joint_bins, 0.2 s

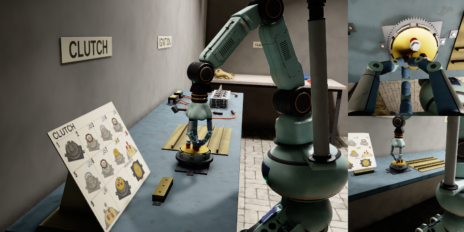R joints -32 10 119 -7 44 164, 328 208 94, -1 0 -100, -62 -79 0, 9, tips 0 -13 146, 11 6 146, -11 5 146. Torso joints 249. Base. Camera 260 1390 476, 13 -96 -24, -99 -14 3

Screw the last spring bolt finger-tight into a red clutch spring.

128 128 128 127 128 67 23 128 123 129 134 132 130 122 131 130 128 128 128 128
